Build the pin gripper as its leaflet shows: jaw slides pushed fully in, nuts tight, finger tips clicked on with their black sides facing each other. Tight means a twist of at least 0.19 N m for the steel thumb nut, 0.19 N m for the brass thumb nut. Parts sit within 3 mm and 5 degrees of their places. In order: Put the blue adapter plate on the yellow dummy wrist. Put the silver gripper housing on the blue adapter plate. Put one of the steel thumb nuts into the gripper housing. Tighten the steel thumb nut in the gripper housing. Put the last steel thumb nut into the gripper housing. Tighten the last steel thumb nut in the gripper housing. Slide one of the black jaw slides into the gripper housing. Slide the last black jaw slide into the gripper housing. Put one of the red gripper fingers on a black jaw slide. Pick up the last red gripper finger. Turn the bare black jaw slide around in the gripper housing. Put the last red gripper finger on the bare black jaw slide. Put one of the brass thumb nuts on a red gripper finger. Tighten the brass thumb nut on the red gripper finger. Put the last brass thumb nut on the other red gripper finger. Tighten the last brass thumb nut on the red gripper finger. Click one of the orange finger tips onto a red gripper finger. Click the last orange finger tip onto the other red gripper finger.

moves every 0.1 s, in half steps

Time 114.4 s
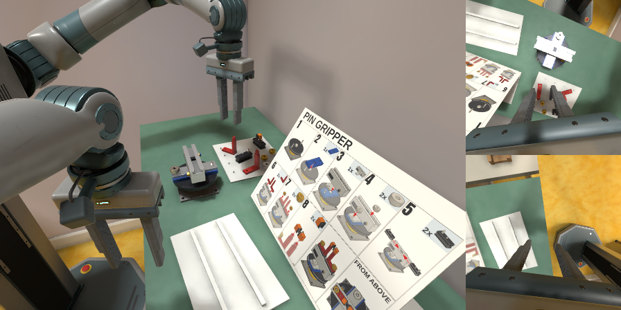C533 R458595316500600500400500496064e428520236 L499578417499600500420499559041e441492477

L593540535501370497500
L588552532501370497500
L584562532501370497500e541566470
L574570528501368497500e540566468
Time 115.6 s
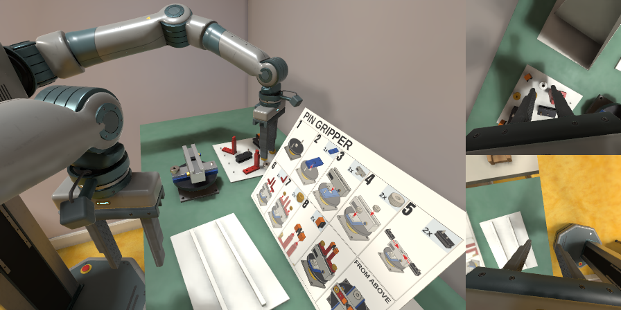C533 R458595316500600500400500496064e428519236 L526615427500600500446499416041e455520467

L498540501e509542495
L498522501
L496510501500500500500
hold
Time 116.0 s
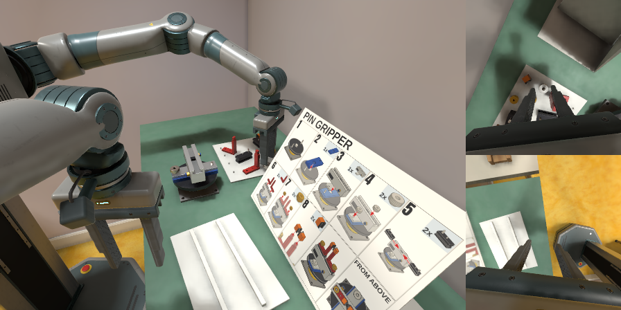C533 R458595316500600500400500496064e428520236 L526621427500600500447500415041e456525468

L498500501
hold
hold
L497514499
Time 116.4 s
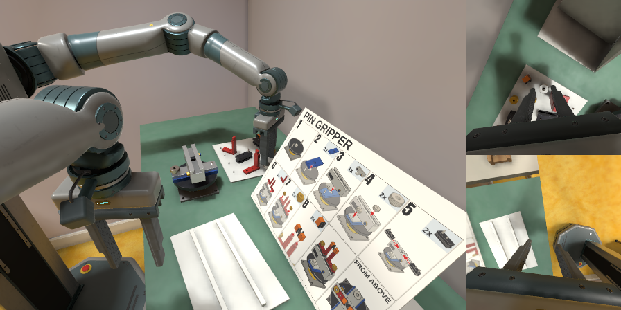C533 R458595316500600500400500496064e428520236 L526621427500600500447500415041e456525468

L496526499
L496534499
L496532499
L498520501
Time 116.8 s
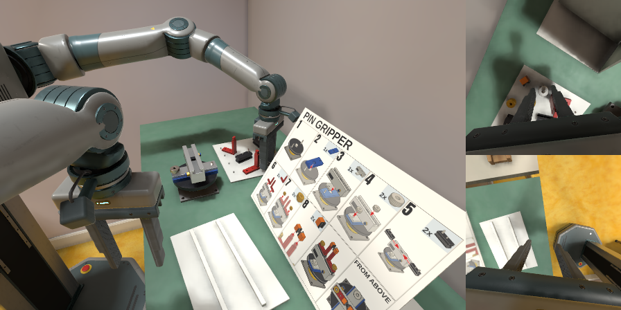C533 R458595316500600500400500496064e428520236 L526626427500600500447500415041e457528467

hold
hold
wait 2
L498498501500500500460
hold
